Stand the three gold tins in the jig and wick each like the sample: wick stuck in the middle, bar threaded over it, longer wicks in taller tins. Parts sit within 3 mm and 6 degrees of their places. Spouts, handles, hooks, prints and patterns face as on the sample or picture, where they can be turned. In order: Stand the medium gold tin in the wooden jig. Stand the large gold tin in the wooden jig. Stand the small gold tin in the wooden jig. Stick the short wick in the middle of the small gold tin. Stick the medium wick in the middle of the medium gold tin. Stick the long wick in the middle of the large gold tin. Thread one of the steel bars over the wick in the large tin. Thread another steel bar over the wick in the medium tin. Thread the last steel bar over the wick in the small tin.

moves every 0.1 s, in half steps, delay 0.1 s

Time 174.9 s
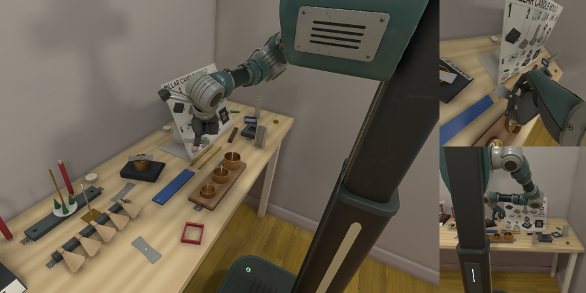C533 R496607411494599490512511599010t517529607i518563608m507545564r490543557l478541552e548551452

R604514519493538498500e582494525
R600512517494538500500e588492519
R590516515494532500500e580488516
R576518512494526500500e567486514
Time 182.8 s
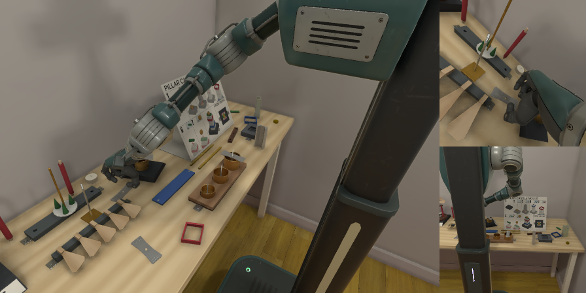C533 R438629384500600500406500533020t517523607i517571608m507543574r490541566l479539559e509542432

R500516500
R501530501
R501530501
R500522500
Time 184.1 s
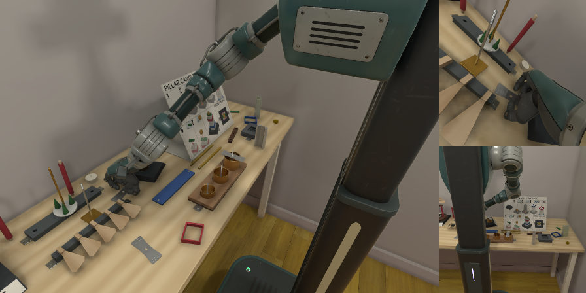C533 R437636384500600500406500533013t517527606i518567608m507543574r490541566l479539559e510545428

Rt500501500i500495500
Rt500502500i500496500
Rt500503500i500496500
Rt500499500i500499500
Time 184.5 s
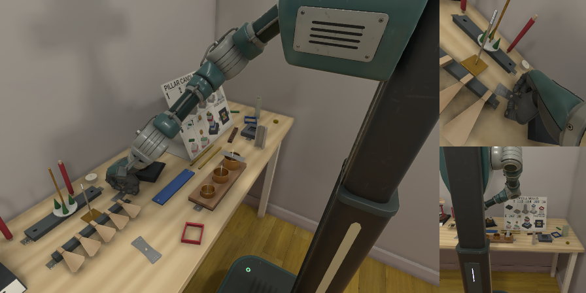C533 R438636384500600500406500533010t517529606i518563607m507543574r490541566l479539559e510545428

Rt500502499i500497499m500500498r500500498l500500499
Rt500503498m500500497r500500497l500500497
Rt501504499i501496499m500500497l501500497
Rm500500497r500500497
Rt500503498m500500497r499500497l501501498
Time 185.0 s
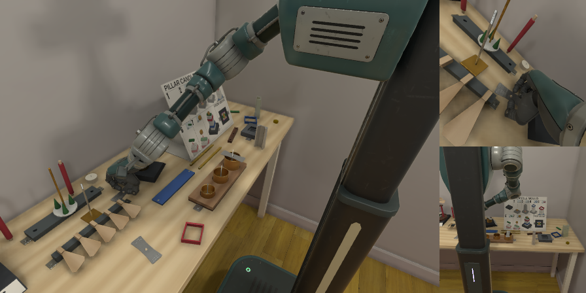C533 R438636384500600500406500533009t518529607i518563608m507543571r491540563l479539557e510545428

Rm500500497l500500498
Rm500500497r500500497l500500498
R500494497m500500497l500500498
R500486497
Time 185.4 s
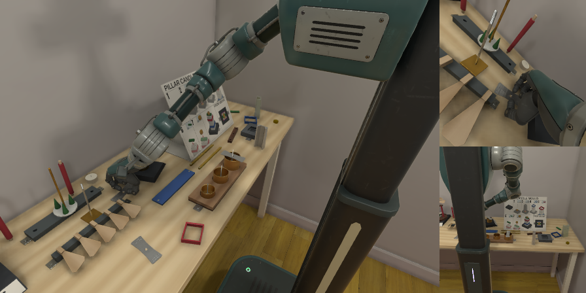C533 R438636384500600500406500533009t518529607i518563608m507543568r490540560l479539554e510545428

R499474499m500501498r500501498l500501499
R500466500
R501464499
R501466499m500500499r499501499l500501499
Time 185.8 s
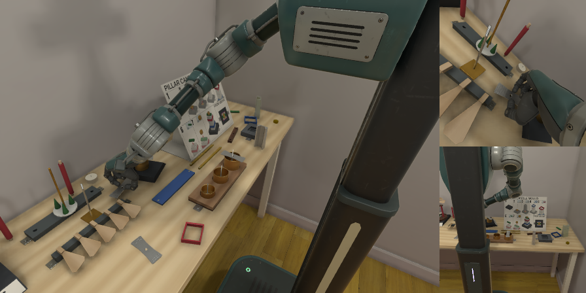C533 R438631385500600500406500533009t518530606i518563608m507544565r490541558l479540553e510543431

R500480497
hold
hold
R512490492499492499500
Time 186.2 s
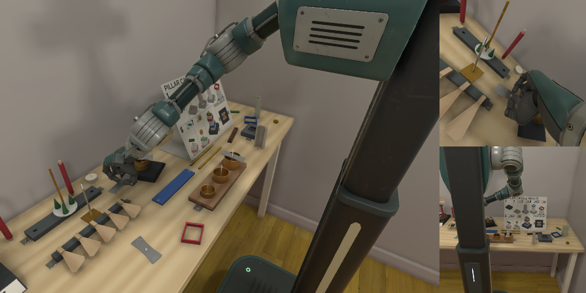C533 R437627384500600500406500533009t518530606i518563608m507544564r490542557l478541552e509542433

R525480485499484499500e500482524
R541468479499476499500
R552460474500470497500
R559460476500464497500
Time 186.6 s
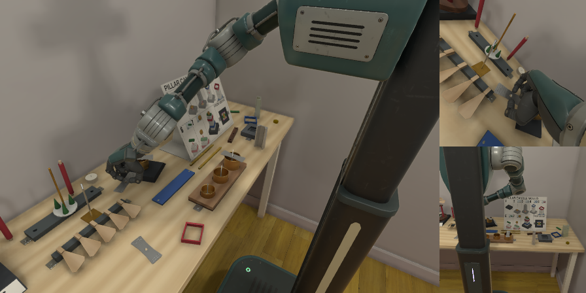C533 R444622381501600499402501520009t518530606i518563608m507544564r490542557l478541552e510539437

R560464480502462496500e507466543
R561470490500464494500e508462544
R561476498500464494500e514464544
R561484507500462494500e517464545
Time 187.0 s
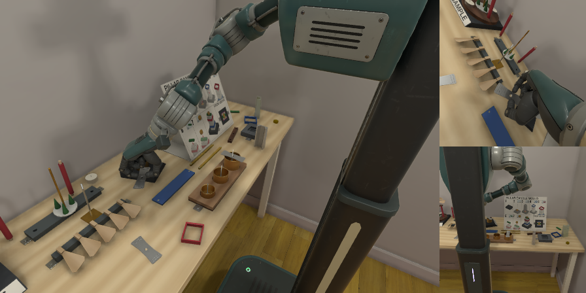C533 R457615378504600500400504493009t518530606i518563608m507544564r490542557l478541552e512533447

R560488512500462494500e518462543
R560492518502464496500e519462542
R561494522502464496500t499502499i500494497e520460539
R560496524500464494500
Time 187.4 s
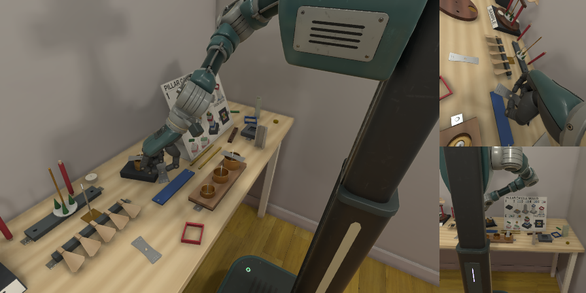C533 R470613382506600503406507467009t518530606i518563608m507544564r490542557l478541552e516525456

R558498525500464494500
R560500527502464493500
R560498527503462494500
R560498527502462496500e517458528
